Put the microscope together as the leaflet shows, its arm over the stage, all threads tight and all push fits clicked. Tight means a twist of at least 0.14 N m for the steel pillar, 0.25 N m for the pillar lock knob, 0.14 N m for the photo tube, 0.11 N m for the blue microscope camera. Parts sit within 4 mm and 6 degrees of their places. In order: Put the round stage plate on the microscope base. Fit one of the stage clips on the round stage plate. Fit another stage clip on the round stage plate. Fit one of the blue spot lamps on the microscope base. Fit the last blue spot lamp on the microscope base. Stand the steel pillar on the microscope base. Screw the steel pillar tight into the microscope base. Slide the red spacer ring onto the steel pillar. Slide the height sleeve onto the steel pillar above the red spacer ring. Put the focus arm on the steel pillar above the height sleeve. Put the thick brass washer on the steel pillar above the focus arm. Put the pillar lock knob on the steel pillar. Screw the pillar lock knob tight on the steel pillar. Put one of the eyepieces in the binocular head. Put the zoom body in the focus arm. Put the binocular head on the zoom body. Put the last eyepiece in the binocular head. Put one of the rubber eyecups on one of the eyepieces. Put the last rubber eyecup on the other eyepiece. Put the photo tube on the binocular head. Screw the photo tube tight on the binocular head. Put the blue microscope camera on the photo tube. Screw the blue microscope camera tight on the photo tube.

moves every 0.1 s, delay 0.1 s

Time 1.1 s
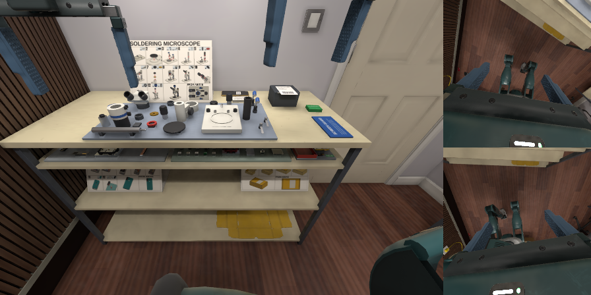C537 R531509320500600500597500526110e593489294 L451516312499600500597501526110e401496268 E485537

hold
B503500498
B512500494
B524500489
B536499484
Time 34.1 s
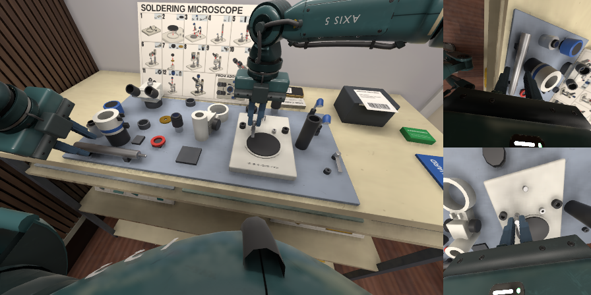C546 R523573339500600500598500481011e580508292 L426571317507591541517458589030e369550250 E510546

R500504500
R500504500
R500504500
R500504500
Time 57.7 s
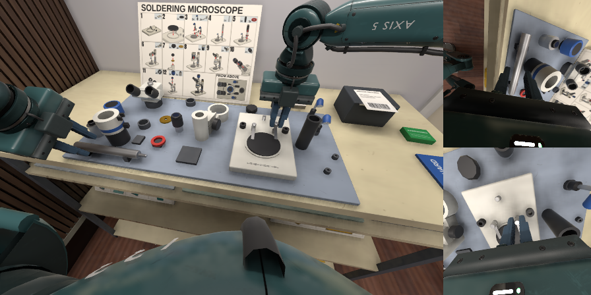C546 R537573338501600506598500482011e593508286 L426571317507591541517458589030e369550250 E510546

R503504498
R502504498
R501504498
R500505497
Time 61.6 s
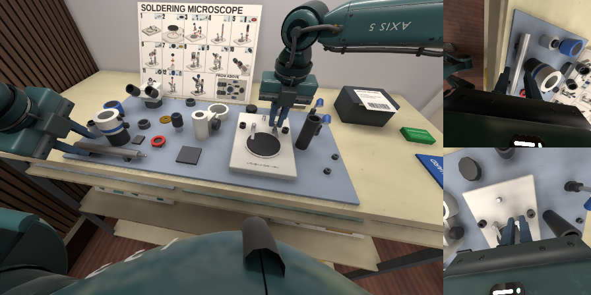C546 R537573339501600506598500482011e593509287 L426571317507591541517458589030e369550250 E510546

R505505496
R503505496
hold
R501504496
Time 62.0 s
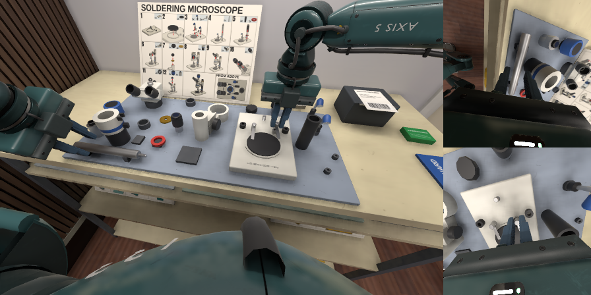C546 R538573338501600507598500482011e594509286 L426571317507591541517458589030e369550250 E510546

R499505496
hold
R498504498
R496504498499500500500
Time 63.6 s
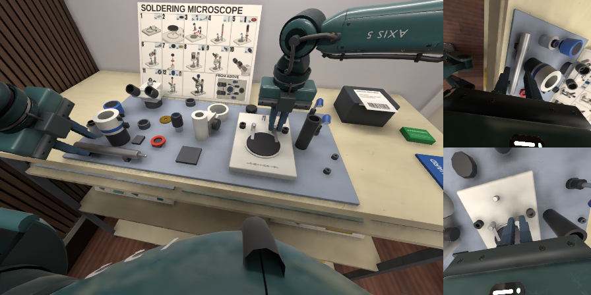C546 R537576338502600507598499481011e593510287 L426571317507591541517458589030e369550250 E510546

hold
R500505500
R501505500
hold
R500500500500500500500
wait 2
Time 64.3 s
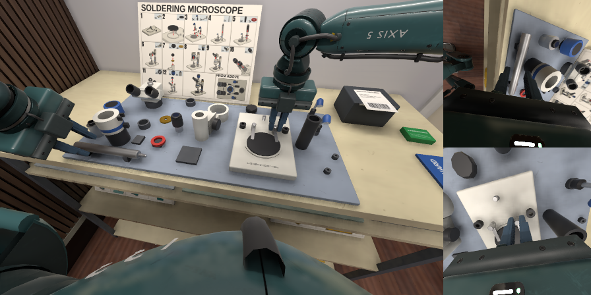C546 R537576338503600507598499481011e593509287 L426571317507591541517458589030e369550250 E510546

hold
hold
R500500501500502500500
R500501501500504500500
R500501501500506500500
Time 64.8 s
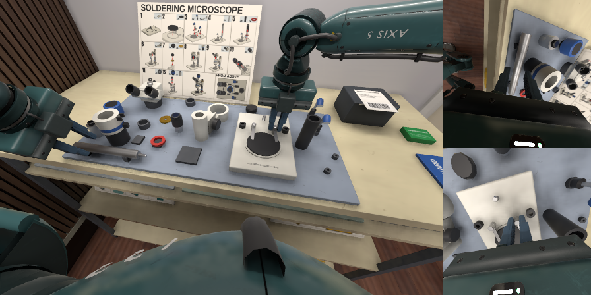C546 R537576338503600507598499479011e593509287 L426571317507591541517458589030e369550250 E510546

R500501501500507500500
R500501501500506500500
R499502501500505500500
hold
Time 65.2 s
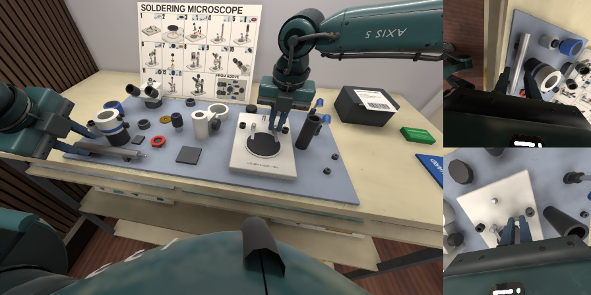C546 R537576338503600506596499471011e592509287 L426571317507591541517458589030e369550250 E510546

R499502501500502500500
hold
hold
R499499500
R500497500
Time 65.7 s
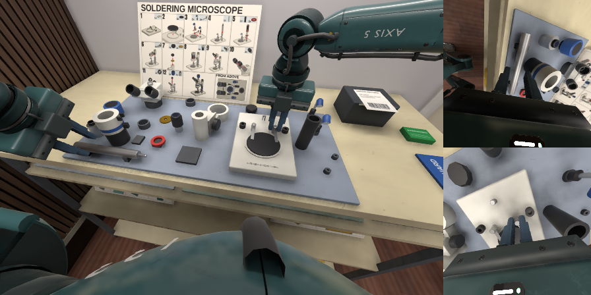C546 R537576338504600506595498469011e592509287 L426571317507591541517458589030e369550250 E510546

R499495500500502500500
R499495500500504500500
R500498500500505500500
R500499500500505500500
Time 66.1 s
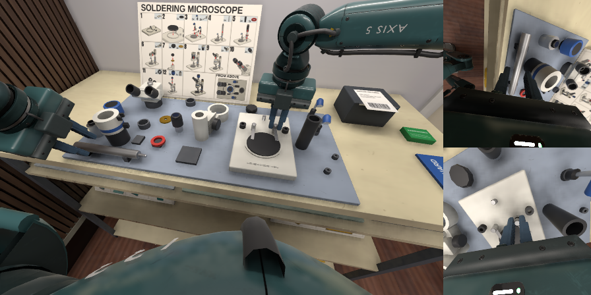C546 R537574338504600506594498466011e592508287 L426571317507591541517458589030e369550250 E510546

R500500499500505500500
R500500499500504500500
R500500500500503500500
R500499500500502500500
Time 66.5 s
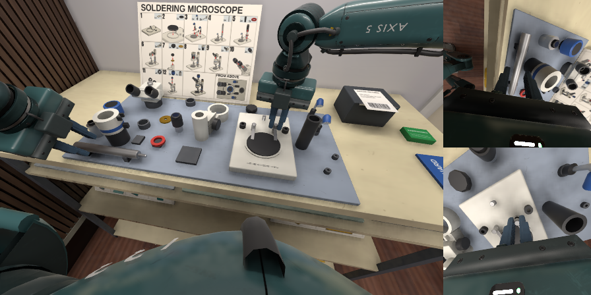C546 R537574338504600506591498459011e591508287 L426571317507591541517458589030e369550250 E510546

hold
hold
hold
R500501500
R500503500500501500500
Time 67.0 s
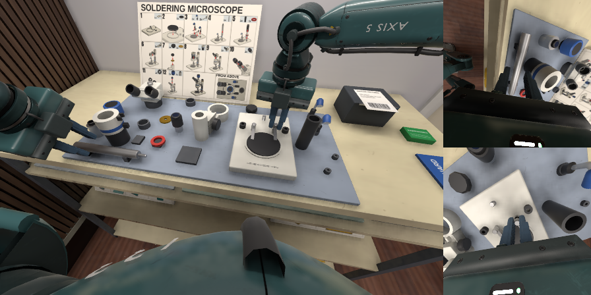C546 R537574338504600506590498457011e591508287 L426571317507591541517458589030e369550250 E510546

R500504500
R500504500500500500500
R500504500
R500504500
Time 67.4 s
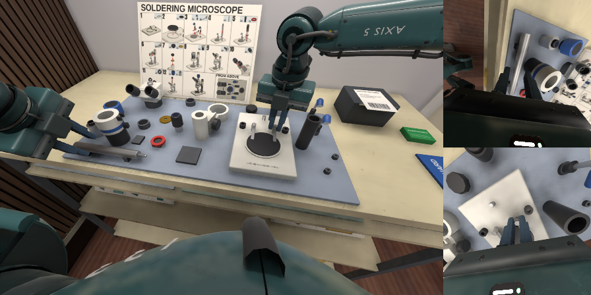C546 R537575338504600506590498457011e591508287 L426571317507591541517458589030e369550250 E510546

R500505500
R500505499
hold
R500506499
R500506500499500500500
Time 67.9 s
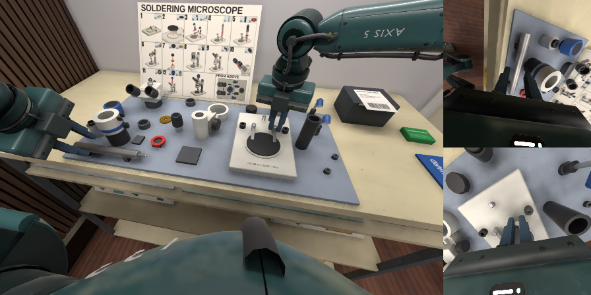C546 R537576338504600506590499457011e592509287 L426571317507591541517458589030e369550250 E510546

hold
R500505500
hold
R500500501500500500500
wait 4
R500500501500500500514
R500500501500500500507
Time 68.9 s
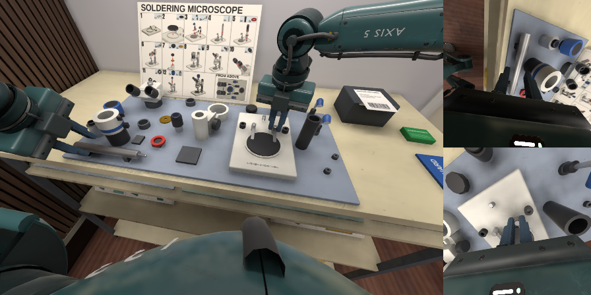C546 R537576338504600506590499457011e592509287 L426571317507591541517458589030e369550250 E510546

R500501500
hold
hold
hold
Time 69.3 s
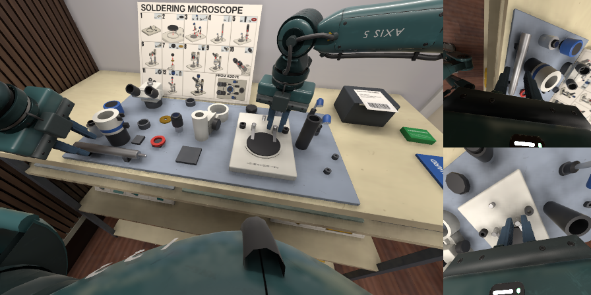C546 R537576338504600506590499457018e592509287 L426571317507591541517458589030e369550250 E510546

R500496500
R500491500
R500485500
R501481500500500500510
R502479501500498500500
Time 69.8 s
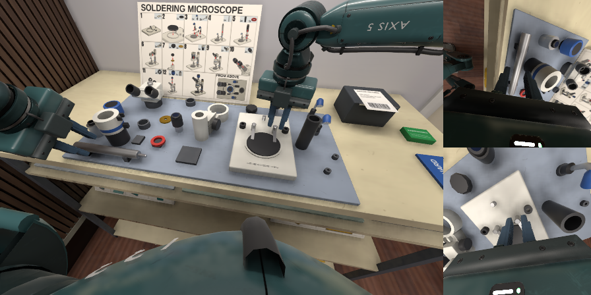C546 R537572338504600506590499457018e592508286 L426571317507591541517458589030e369550250 E510546

R505478503499496500500
R511478507498494501500
R518479511497491502500
R522481513497489502500
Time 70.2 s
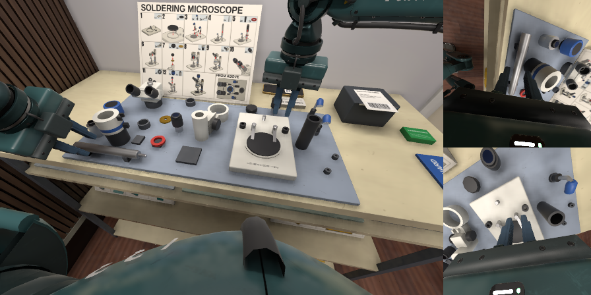C546 R539563339503600505593499462018e592505285 L426571317507591541517458589030e369550250 E510546

R524483512497489501500
R526487509498490501500
R529491506498493501500e510500494
R532497501499496500500
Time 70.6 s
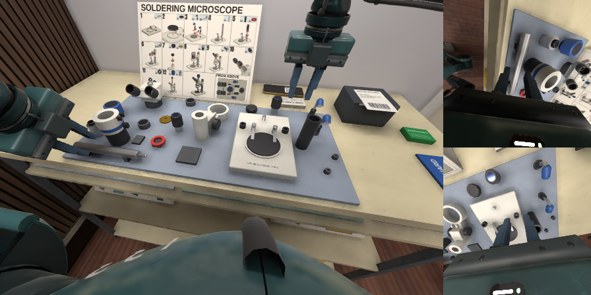C546 R550555344500600501597500477028e595507284 L426571317507591541517458589030e369550250 E510546

R532501496
R530505494500499500500
R527508494
R518515496
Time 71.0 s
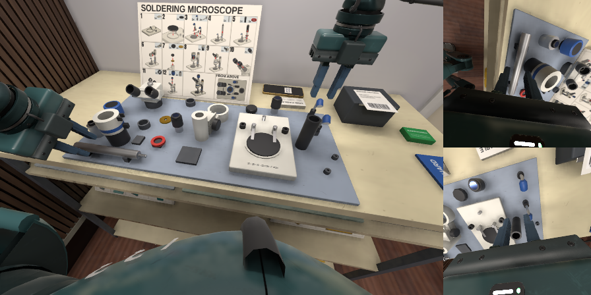C546 R563556343500600500598500481028e602508279 L426571317507591541517458589030e369550250 E510546

R509520498
R503521499
R501519499
R501516500
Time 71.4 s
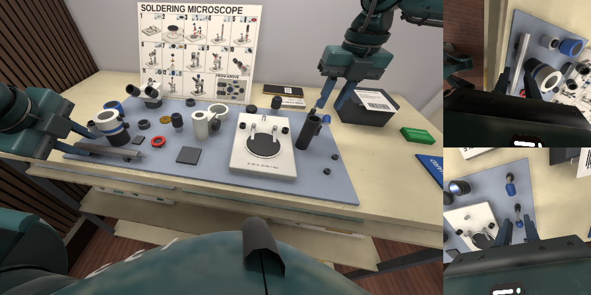C546 R568563342500600500598500482028e607512278 L426571317507591541517458589030e369550250 E510546

R501512500
R500506500
hold
hold
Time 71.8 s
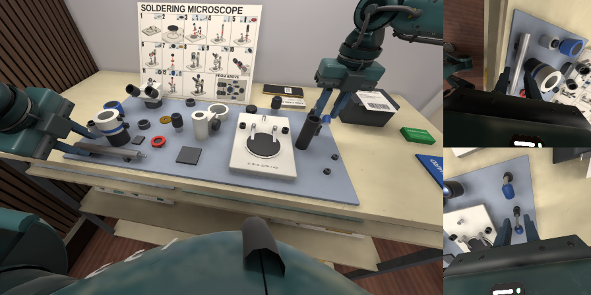C546 R569568342500600500598500481028e608514278 L426571316507591541517458589030e369550250 E510546

R500500500
R500501500
R500504500e498498500
R500508500
R499511500
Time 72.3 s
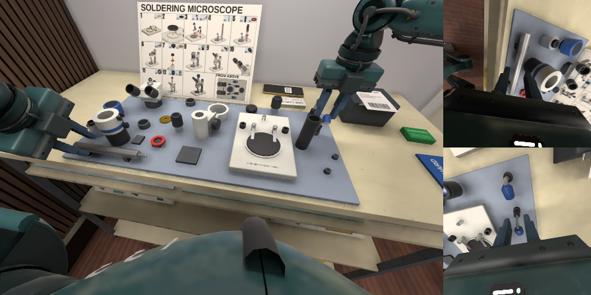C546 R569569342500600500598500481028e608514278 L426571316507591541517458589030e369550250 E510546

R500515500
R500518500
R500518500
R500514501
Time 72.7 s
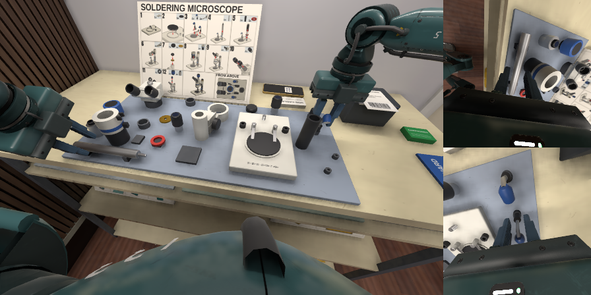C546 R568576342500600500598500481028e608516278 L426570317507591541517458589030e369550250 E510546

R500510501
R500505501
R500502500500500499500
hold
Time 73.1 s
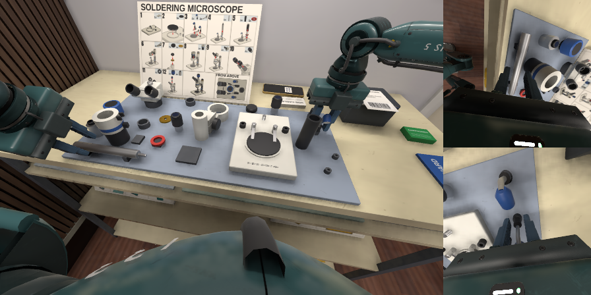C546 R568579342500600500598500481028e609518279 L426570317507591541517458589030e369550250 E510546

R500500500500500500500
hold
R501499500
R501499500500500500472
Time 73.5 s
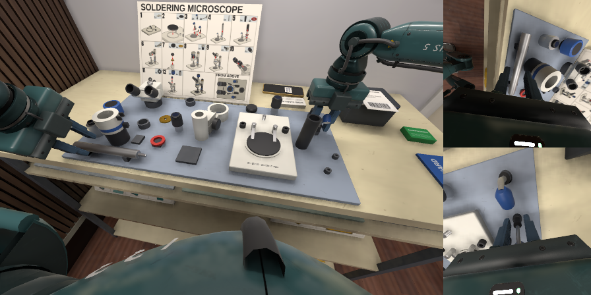C546 R569580342500600500598500481028e609518279 L426570317507591541517458589030e369550250 E510546

hold
hold
hold
hold
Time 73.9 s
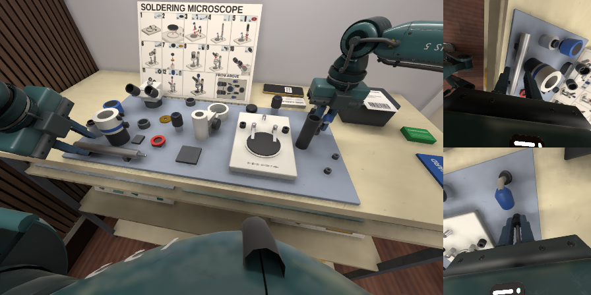C546 R569579342500600500598500481015e609518279 L426570317507591541517458589030e369550250 E510546

hold
R500496499
R499492499
R499490499
R499491499
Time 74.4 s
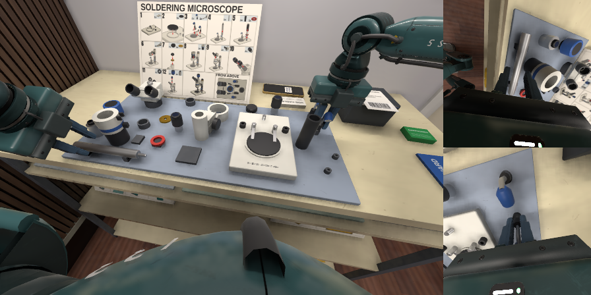C546 R569577342500600500598500481015e609517279 L426570316507591541517458589030e369550250 E510546

R500494499
R500498499
hold
hold
R500496501
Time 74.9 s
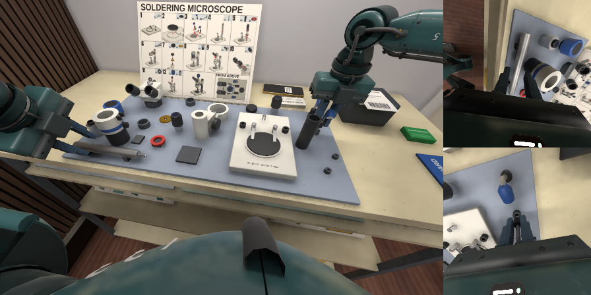C546 R568575342500600500598500481015e609516278 L426570317507591541517458589030e369550250 E510546

R500492502
R500486502
R499482503
R495479506
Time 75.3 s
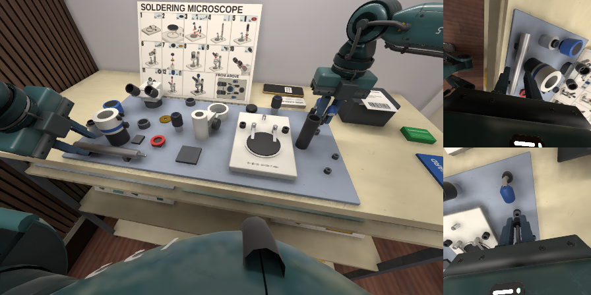C546 R569572342500600500598500481015e608515278 L426570317507591541517458589030e369550250 E510546

R490478510e485488508
R483479512
R477482512
R473488510499500500500
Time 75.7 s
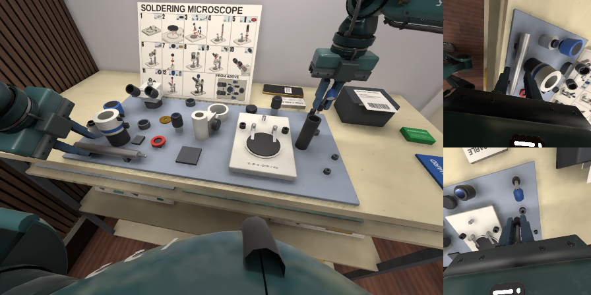C546 R564563346500600500598500481015e602511281 L426571317507591541517458589030e369550250 E510546

R471494508498500500500
R468497506498500501500
R467498505498500501500
R467500504497500501500
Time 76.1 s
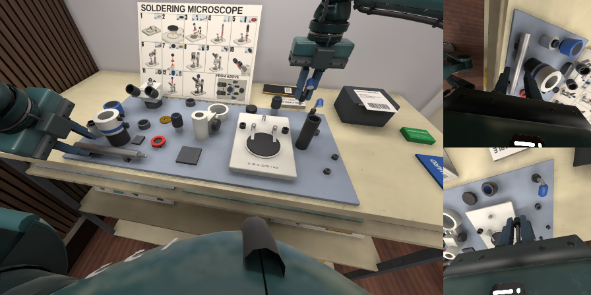C546 R552560350500600497598500481015e592510288 L426571317507591541517458589030e369550250 E510546

R466500504
R467501502498500500500
R468501498498500500500e476499507
R469503494e482497504
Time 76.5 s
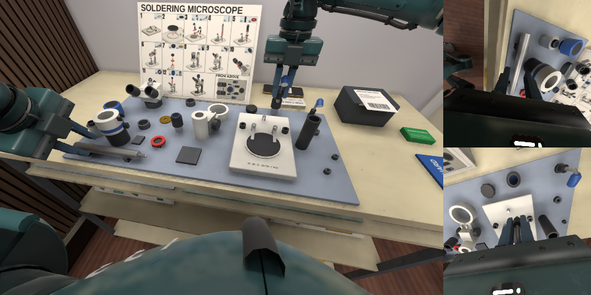C546 R537560351499600493598500481015e580511293 L426571316507591541517458589030e369550250 E510546

R469503490e486497502
R469503488
R470504489500500501500
R476508491
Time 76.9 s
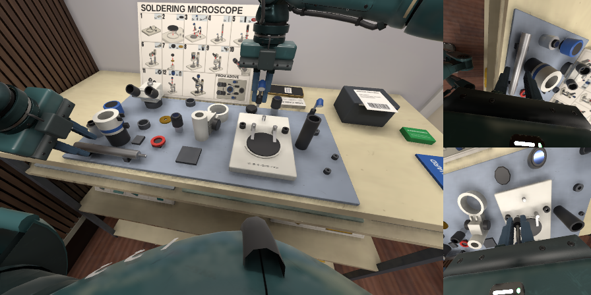C546 R524561347499600493598499481015e573510294 L426571316507591541517458589030e369550250 E510546

R485513494
R493516497
R498517499
R501515499
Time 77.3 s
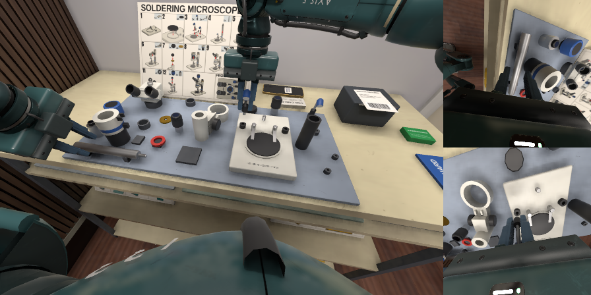C546 R516566345498600492598500481015e570512296 L426571317507591541517458589030e369550250 E510546

R502511500
R501506500
hold
hold
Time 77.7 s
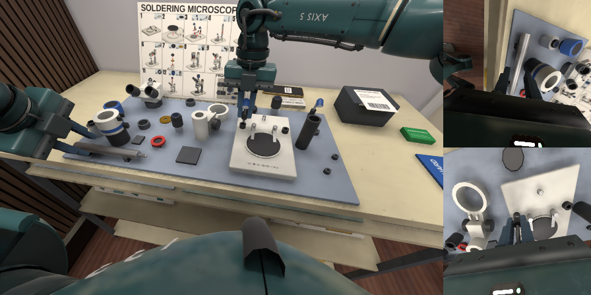C546 R516571344498600492598500481015e571514296 L426571317507591541517458589030e369550250 E510546

R500500500
hold
R499501499
hold
R499501498
R499501498
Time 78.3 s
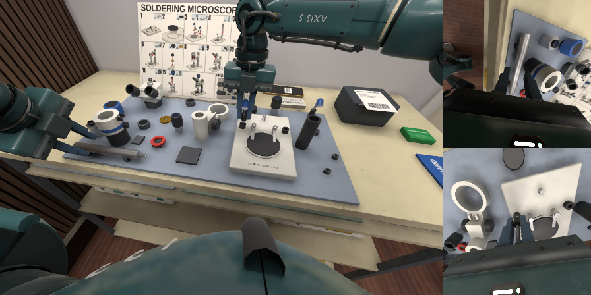C546 R516571344498600492598500481015e571514296 L426571317507591541517458589030e369550250 E510546

hold
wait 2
R500501500
hold
R500502500
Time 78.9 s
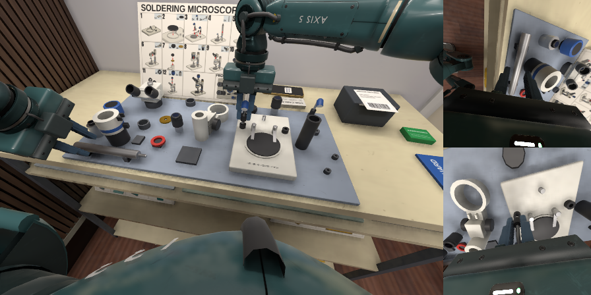C546 R516572344498600492598500481015e572514296 L426571317507591541517458589030e369550250 E510546

hold
R499502500
hold
R499502500
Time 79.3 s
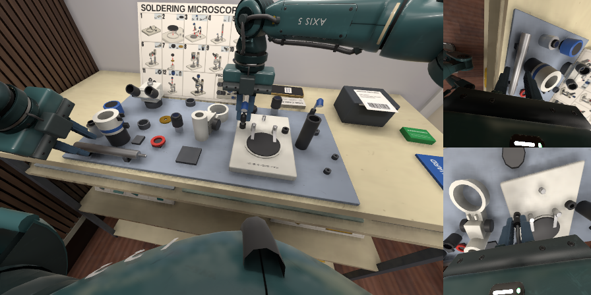C546 R516572344498600492598500481015e572514296 L426571317507591541517458589030e369550250 E510546

R499502500
R499502500500500500500
R499502500
hold
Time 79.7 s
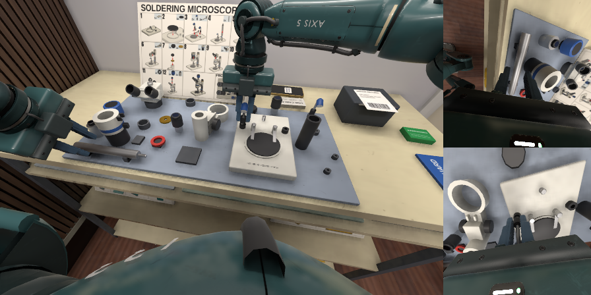C546 R516573344499600492598500481015e571515296 L426571317507591541517458589030e369550250 E510546

hold
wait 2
R499502500
R499503500
R499503500
